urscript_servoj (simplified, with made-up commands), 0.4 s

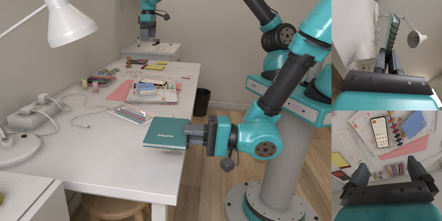R joints 4 32 89 -23 59 40, 650 -398 267, 0 0 -100, 54 84 0, 94. L joints 19 52 115 -44 -72 -100, 707 323 109, 91 -41 0, 0 -2 100, 13. Camera 928 835 420, -27 -87 -41, -96 28 2
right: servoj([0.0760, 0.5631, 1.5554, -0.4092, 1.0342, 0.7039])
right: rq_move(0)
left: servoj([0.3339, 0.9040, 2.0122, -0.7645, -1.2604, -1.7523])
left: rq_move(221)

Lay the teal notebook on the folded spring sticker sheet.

left: servoj([0.2210, 0.9057, 2.1977, -0.6459, -1.3887, -1.8795])
left: rq_move(233)
